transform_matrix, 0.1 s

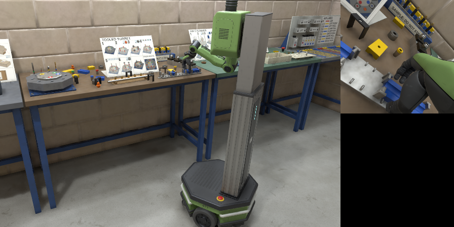R 462 -340 901, -7 -11 -99, 85 -53 0, 52, tips 15 13 125, 23 80 125, 6 80 125, -10 42 59. Base. Camera -471 1572 1472, 45 -80 -41, -87 -50 3
matrix: 0.521 0.851 -0.067 0.462 0.843 -0.525 -0.113 -0.340 -0.131 0.002 -0.991 0.901; gripper: 0.052; thumb: 0.015 0.013 0.125; index: 0.023 0.080 0.125; middle: 0.006 0.080 0.125; ring: -0.010 0.042 0.059
base: 0.000 0.000 0.000

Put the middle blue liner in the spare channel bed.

matrix: 0.529 0.846 -0.066 0.462 0.837 -0.533 -0.124 -0.341 -0.140 0.010 -0.990 0.926; gripper: 0.058; thumb: 0.015 0.010 0.124; index: 0.024 0.083 0.125; middle: 0.006 0.083 0.125; ring: -0.010 0.041 0.065
